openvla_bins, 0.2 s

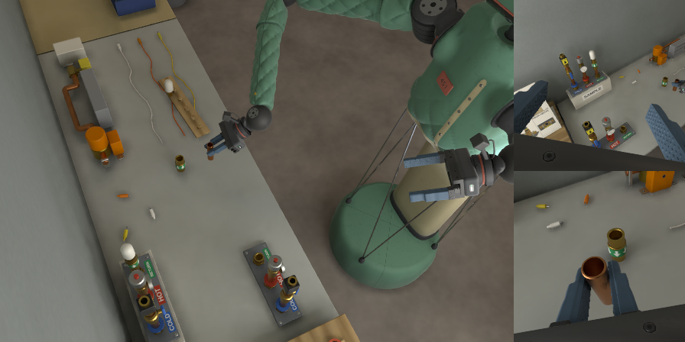R -163 -75 1662, -82 49 29, -33 -82 47, 21. L 331 16 1022, -95 15 29, 15 -58 80, 110. Base. Camera 1523, 6 -51 -86

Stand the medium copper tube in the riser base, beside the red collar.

145 157 110 129 124 121 1 128 128 128 128 128 128 255 128 128 128
